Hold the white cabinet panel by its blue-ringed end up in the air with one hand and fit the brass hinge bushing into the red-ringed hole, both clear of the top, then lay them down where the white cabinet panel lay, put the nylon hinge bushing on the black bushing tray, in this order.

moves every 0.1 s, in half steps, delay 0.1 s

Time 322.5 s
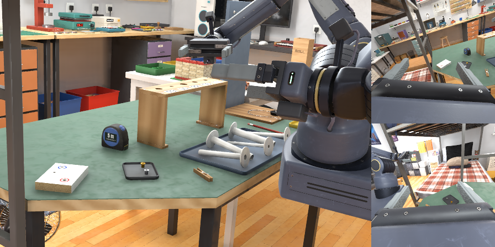C515 R513539567475507403404508525110e585484608 L521533428418507557556537575110e630489421

hold
R499502494502498500500 L493504509495502497500
R494506487506496501460 L479514522489502494496
R486510478512494500460 L462526539480504489500
R481514471516492501460 L450536551473506482500
R476516466520492501460 L443540558470508479500
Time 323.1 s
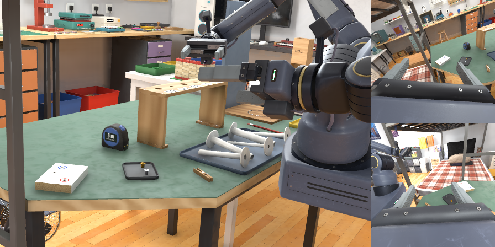C515 R511541564478513403403507523076e583484607 L515537434420517558559541570110e627486420

R475518460523490502460 L441542561468508479500
R472520456525490502473 L438542563466508479500
R472522456525488502500 L439542561466508479500
R473524460525488502500 L441542561466508479500
R473526458525488502500 L441542561466506479500
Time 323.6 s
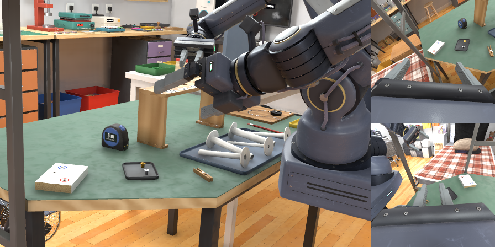C515 R504546553487531406401502514027e576483600 L500548449431548554572546552106e606474415

R473530458525490502500 L439542561466506479500
R474534458524490500500 L441540559468506479500
R473538460525490502500 L441538559466508479500
R473542460525488502500 L441538559466508479500
R475546462525488502500 L441538559466508481500
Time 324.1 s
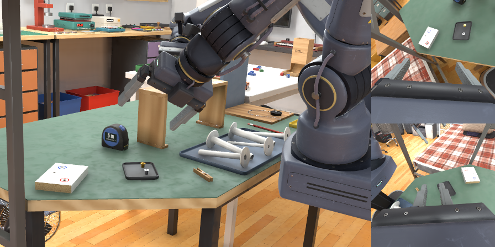C515 R496555543496551414400499504027e567484590 L484559465446574540584544533106e572459426

R475548460525490502500 L443538558468508481500
R473552460525490502500 L443536558468508479500
R473556462523490502500 L443534556468508479500
R473560462523488502500 L441534559466508479500
R473560462524488500500 L441536557466508481500e435550679
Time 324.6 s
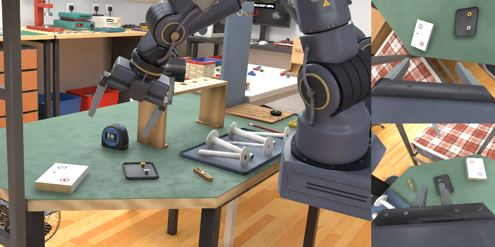C515 R489569533503568427400498494027e556489579 L469569479463591519593534515106e544456461

R473560462525490502500 L443536556466508481500e446566668
R476560464523490502500 L443534556466508479500e450580645
R478562465521490503500 L443534556466508479500e448592623
R479566471518492501500 L440534555466508479500
R486560480514494502500 L442532553468508481500
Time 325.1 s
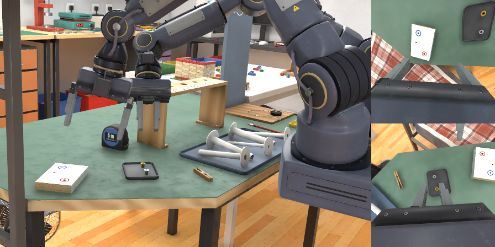C515 R482585524509581442401500484027e546499564 L453578494482598492598518500106e530473501

R494556489 L443532556468508481500
R497544496 L448542552471506483500
R500532500 L455556544475506484500
R502518500 L471560529484504491500
L486554515493504497500
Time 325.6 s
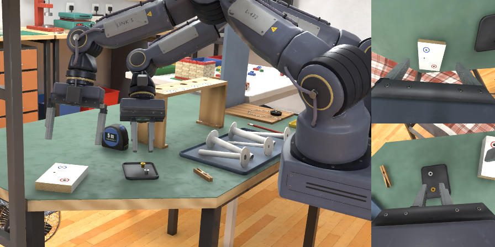C515 R480597521510584446402500482027e542507559 L440590506497594467600501492106e516502516

L499534504498502500500
hold
hold
hold
hold
hold
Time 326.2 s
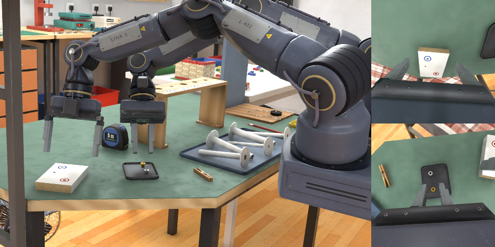C515 R480598521510584446402500482027e542508560 L439596507497594466600500491106e513510516

hold
R504498499
L504496499
hold
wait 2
R502506500502500500500 L500512500
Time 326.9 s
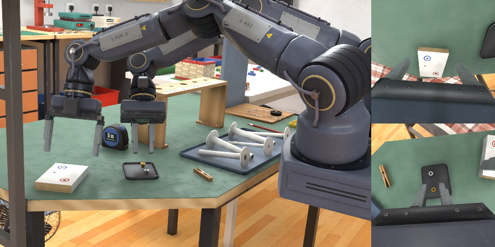C515 R481598521510584446402500482027e542508560 L439596507497594466600500491106e513510516

R502516500 L500528500
R504524499 L502540498502500500500
R504524499 L502542498
R504520497 L502536498
R502514498 L502526498
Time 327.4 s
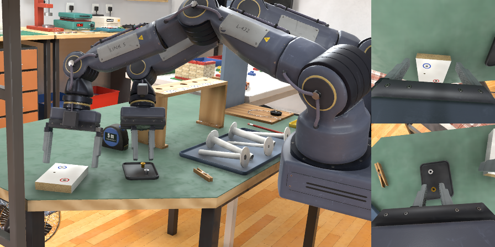C515 R481602521510584447402500482027e541510559 L439604507497594466600500491106e511514516

hold
R502500500 L502502500
hold
R502498500500500500473 L502498500500500500460
L502498500500500500460
L502498500500500500460
hold
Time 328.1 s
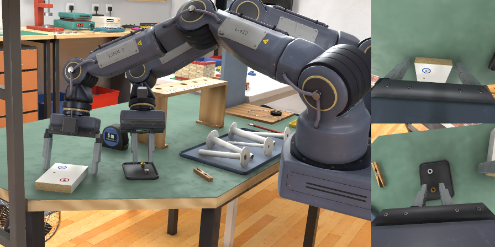C515 R481604521510584447402501482027e541512559 L439607507497594467600500491106e510516516

L502496500500500502460
L502496500500500502460
L502498500500500500490
L502498500500500500490
L502498500500500500490
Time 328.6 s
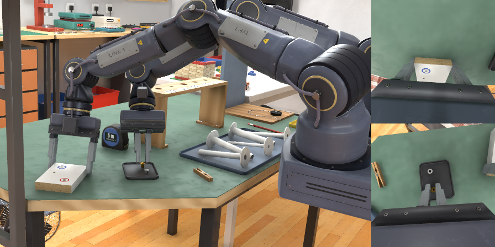C515 R481604521510584447402501482011e541512559 L439607507497594467600500491080e510516516

hold
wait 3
R504488499 L497492494
R504476501 L492484487500502500500
R505474505 L485472474500510500500
R507480515 L486464466498520500500
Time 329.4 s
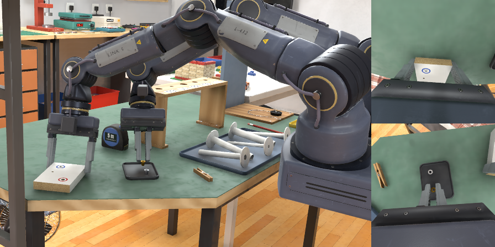C515 R481602521510584447402500482011e541510559 L438606506497594467600500490080e510516515

R509474527 L494462466498530502500
R510466537 L507462470498536502500
R510462537 L520466476500540500500
R507464531 L531470478500540498500e530442499
R504464526 L544474482498540500500
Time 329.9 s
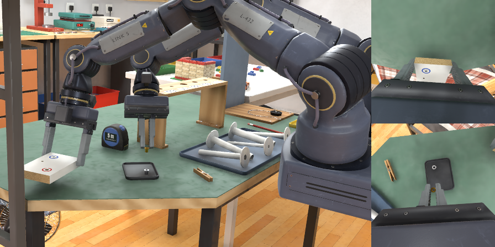C515 R483595527510584447402500482011e544504563 L437598498488594469593500464080e513503513

R501466518 L553478487498538500500
R498468513 L561480491498540500500
R497468507 L566482495500540500500
R496470501 L573484502500540500500
R493472497 L578486505500540498500
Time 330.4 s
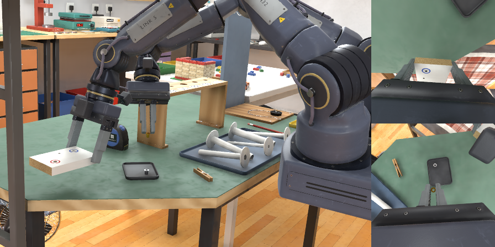C515 R482587532510584447402501482011e546500565 L450593495477594475575500434080e524486511

R492476491 L579490509498540498500
R492478487500500502500 L579492513498538500500
R491480483 L580492519500540500500
R490482479 L581492523500540500500
R490486475 L577496525500540500500
